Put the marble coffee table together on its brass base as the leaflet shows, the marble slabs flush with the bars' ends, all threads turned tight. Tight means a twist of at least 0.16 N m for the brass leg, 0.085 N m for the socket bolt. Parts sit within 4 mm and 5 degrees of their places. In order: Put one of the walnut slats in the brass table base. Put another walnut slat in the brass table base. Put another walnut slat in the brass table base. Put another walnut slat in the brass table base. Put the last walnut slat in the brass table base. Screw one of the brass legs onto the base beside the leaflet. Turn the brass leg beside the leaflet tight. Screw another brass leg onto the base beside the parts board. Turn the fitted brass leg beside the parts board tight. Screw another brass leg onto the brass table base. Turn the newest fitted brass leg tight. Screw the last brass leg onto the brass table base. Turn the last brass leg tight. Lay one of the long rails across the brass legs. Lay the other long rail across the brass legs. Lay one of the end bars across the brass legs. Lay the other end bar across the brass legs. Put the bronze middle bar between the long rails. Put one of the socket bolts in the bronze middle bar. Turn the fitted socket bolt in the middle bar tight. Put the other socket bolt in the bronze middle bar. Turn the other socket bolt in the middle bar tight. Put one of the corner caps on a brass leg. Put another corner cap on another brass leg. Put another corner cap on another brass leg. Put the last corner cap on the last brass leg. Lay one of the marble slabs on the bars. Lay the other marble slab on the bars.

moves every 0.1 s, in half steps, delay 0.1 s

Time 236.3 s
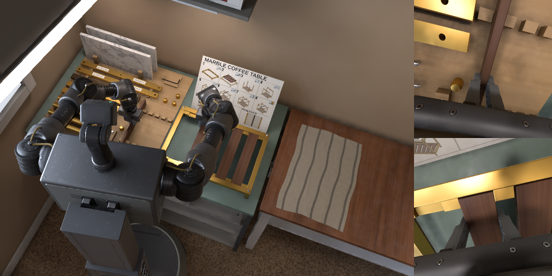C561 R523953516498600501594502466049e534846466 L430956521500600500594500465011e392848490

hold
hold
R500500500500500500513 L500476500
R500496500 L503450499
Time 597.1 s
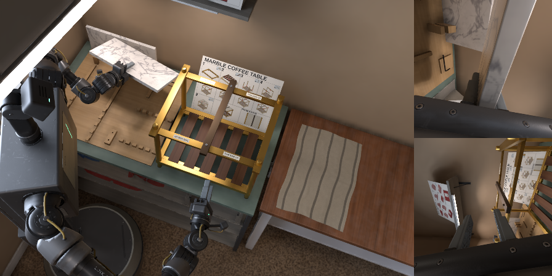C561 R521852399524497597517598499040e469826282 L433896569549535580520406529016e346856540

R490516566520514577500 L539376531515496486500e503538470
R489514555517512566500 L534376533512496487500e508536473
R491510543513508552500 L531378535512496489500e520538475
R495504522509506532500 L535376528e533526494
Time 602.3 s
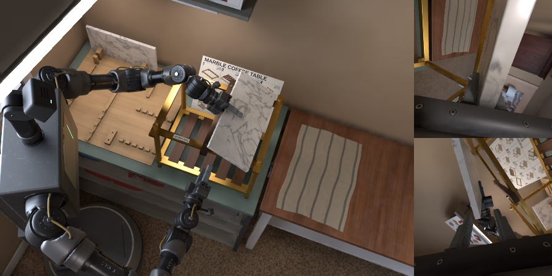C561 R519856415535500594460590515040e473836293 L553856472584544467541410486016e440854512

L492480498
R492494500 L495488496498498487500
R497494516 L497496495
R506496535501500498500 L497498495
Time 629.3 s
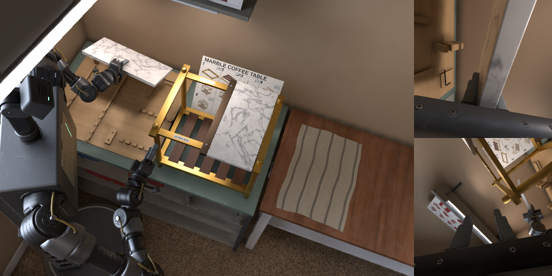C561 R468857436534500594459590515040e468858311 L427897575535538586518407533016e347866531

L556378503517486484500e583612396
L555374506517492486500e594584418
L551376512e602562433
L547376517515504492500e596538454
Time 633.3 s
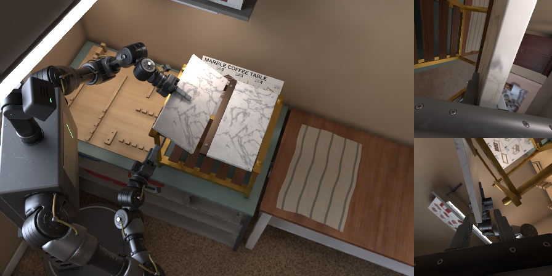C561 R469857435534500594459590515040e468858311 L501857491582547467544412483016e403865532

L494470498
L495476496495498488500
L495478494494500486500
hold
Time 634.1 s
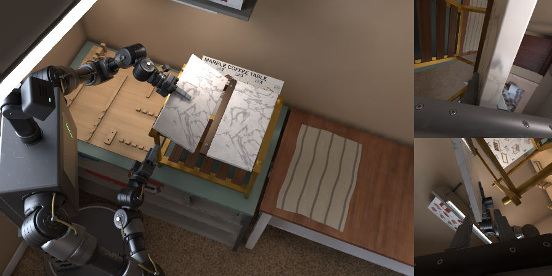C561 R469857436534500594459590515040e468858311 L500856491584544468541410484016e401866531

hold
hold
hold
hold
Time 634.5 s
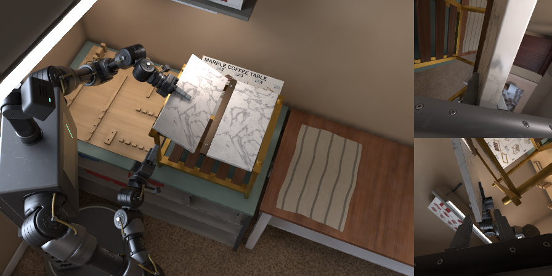C561 R469857436534500594459590515040e468858311 L501856491584544467541410485016e401867531

R492496493 L492474493
R490496493 L492470493
R488494490 L490466491
L490468491
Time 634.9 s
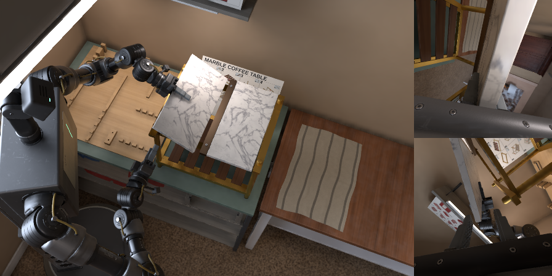C561 R468857435534500594459590515040e468858310 L500855491584544467541410485016e401866531

hold
hold
hold
L497484497e495496503
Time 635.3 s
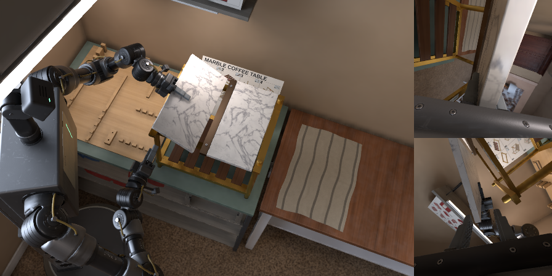C561 R468856435534500594459590515040e467858310 L500855491584544467541410485016e401866532

R494496498 L497492495497498489500e491498503
R498498514501500498500 L499500496e486502498
R504498535 L499500496497498489500e484506491
R509498551499500496500 L499502497
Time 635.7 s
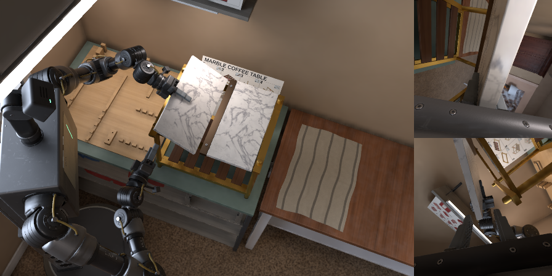C561 R469857437534500594460590515040e468859312 L501858490584544468541410484016e400866533

R513498559 L499502497
R511498552 L502494494495500488500
R508498540e509492545 L504484489495502488500
R506496529e508490534 L500480487495502488500
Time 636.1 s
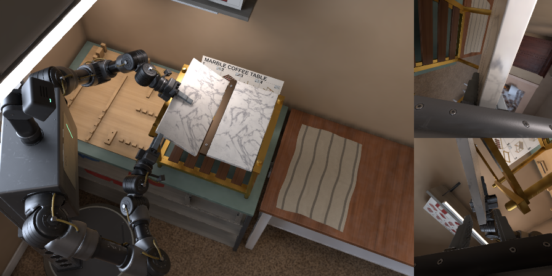C561 R472857449534500594461591514040e471859323 L503862491584544468541410485016e398868531

R504496522e508490530 L495476488
R500496513
hold
hold
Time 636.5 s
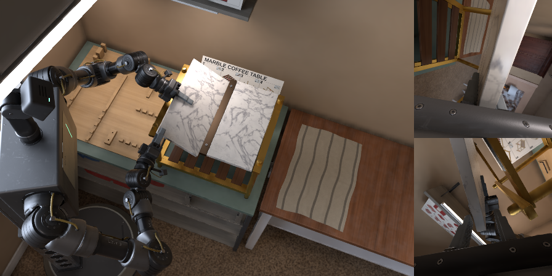C561 R474857454534500594461591515040e473857329 L503863490584543469541410485016e398869530

R494498494501500498460
hold
hold
hold
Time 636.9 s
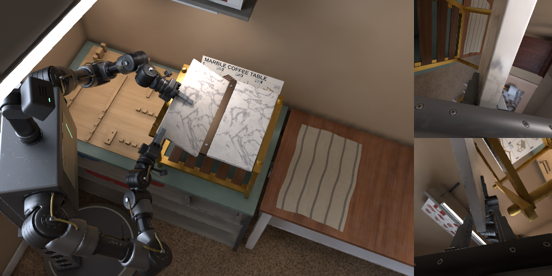C561 R474857454534499594462591515032e473857329 L503863490584543469541410485016e398869530

hold
hold
hold
hold
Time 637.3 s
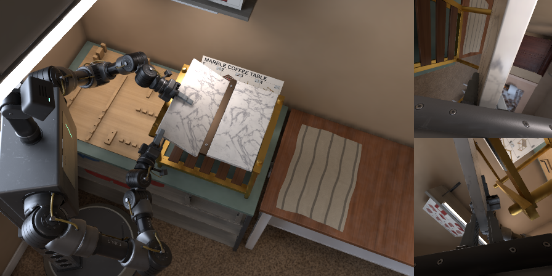C561 R474856454534498594461591516016e473858329 L503863490585542469539409484016e397869529

L500488492497502501524
hold
hold
hold
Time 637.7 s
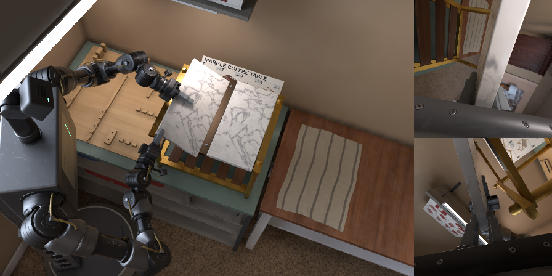C561 R474857454534500594462591514016e473857329 L504861490585541468539409485042e398869529

L492500498
L483494516
L467484540501500504500
L450470566
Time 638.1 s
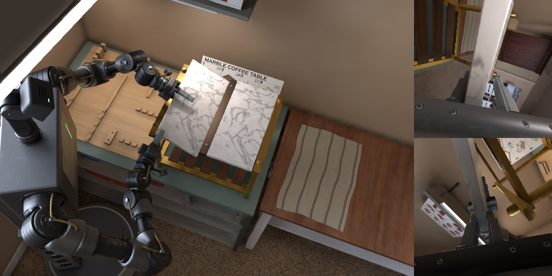C561 R474857454534500594462591514016e473857329 L502860493585541467538409486041e395868532

L436458585503500505539
L434446591
R499496496500504500500 L440432586e449428562
L452420567e470422558
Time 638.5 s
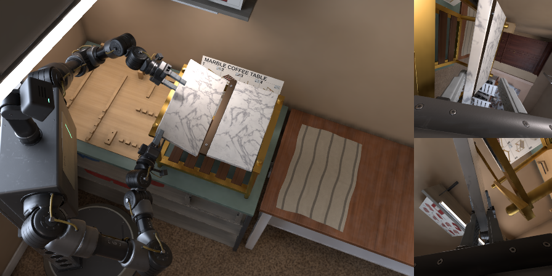C561 R473858454533500594462592513016e473857328 L492851507585541468538409486067e386859541

L464408548
R503492499502502501500 L476420530
R502498501499502496500 L483434522
R501502503498502493500 L488464511
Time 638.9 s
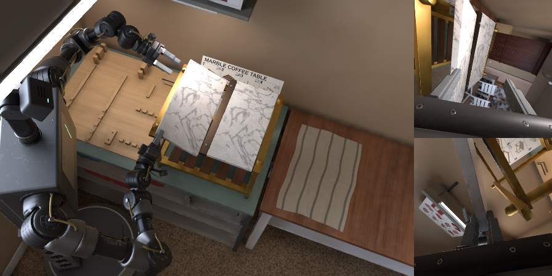C561 R473858454533500594464593512016e473857329 L485832517585542468540409485080e382841553

R502502507498502493500 L494486506
R503502509497502491500
R505504510497502491500
R505506510497502491500
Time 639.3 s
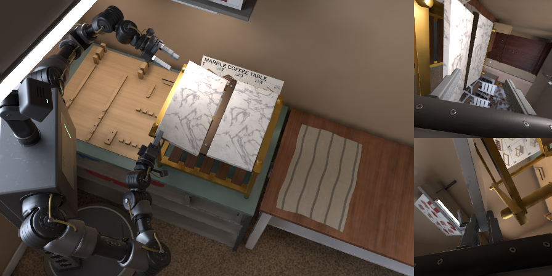C561 R473861455533501594471595509016e473858329 L484831518584543468540410485080e381839553

R505506510499502491500
R505506510499500491500
R505506510498500493500
R505508510499500491500
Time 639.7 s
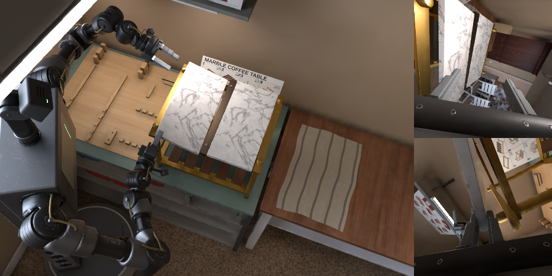C561 R473863456533501594477597507016e472859331 L484831517584543468540410485080e381839553

R505508510499500491500
R505508510498500493500
R507508511498500493500
R505508510499500491500
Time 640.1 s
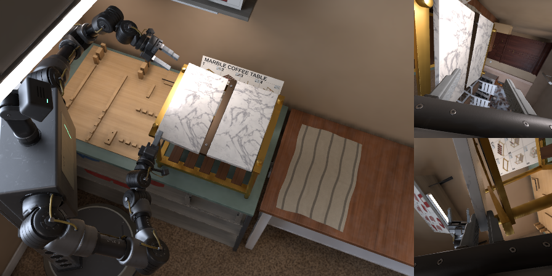C561 R473867457533501594484599504016e471860332 L484831518584543468540410485080e381839553

R505508510498500493500
R508508509498500493500
R508508509498500493500
R506508508498500493500
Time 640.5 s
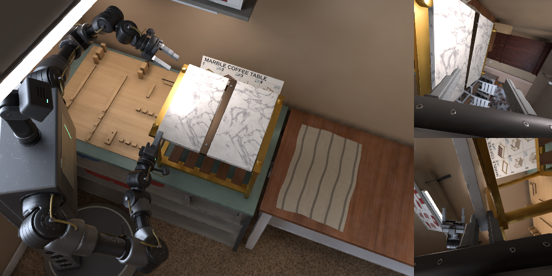C561 R473870459533501594491600502016e470862334 L484831518584543468540410485080e381839553

R506508508497500491500
hold
hold
hold
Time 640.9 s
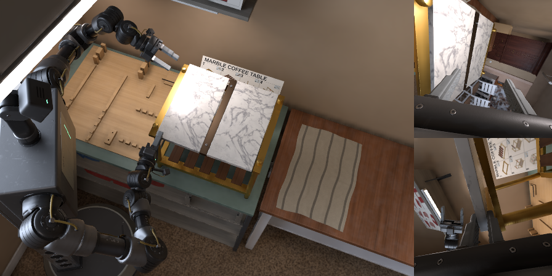C561 R473871459533500594493600502016e469863335 L484831517584543468540410485080e381839553

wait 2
L501502503
L503504503
L505508506
L506510506
L504508508
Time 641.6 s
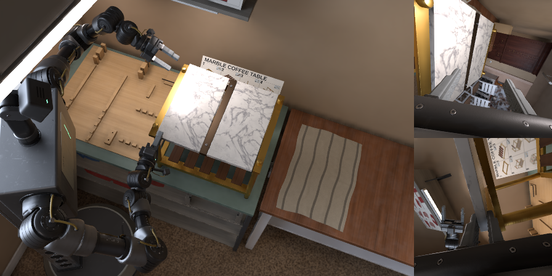C561 R473871459533500594493600502016e469863334 L485832518584543468540410485080e381840553

hold
hold
hold
R506498500497500497500e510488501 L502502501
R508492494498502499500
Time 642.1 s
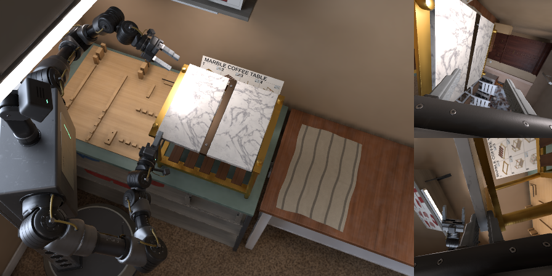C561 R473871459533500594493600502016e469863334 L485832518584543468540410485080e381841553

R507488490499502504500
R509482486500502506500
R510480488
R513482493501504504500
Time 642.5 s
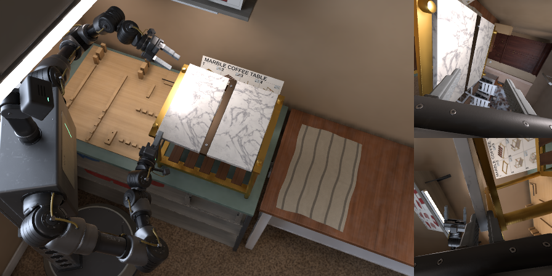C561 R473870459533501594490599503016e470862334 L485833520584543468540410485080e381841553

R515488500
R517492505500504500500
R517498507499504496500
R517502507498504493500
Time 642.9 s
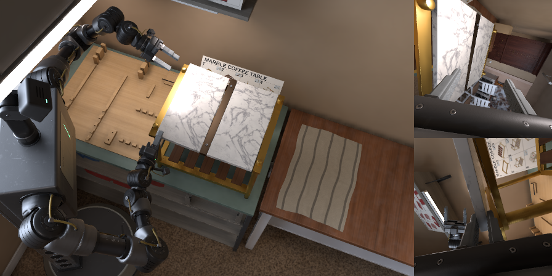C561 R473870459533501594490599502016e471861334 L485832518584543468540410485080e381841553

R517504507498504493500
R515506505498502493500
R515506500495502490500
R515502500498502493500
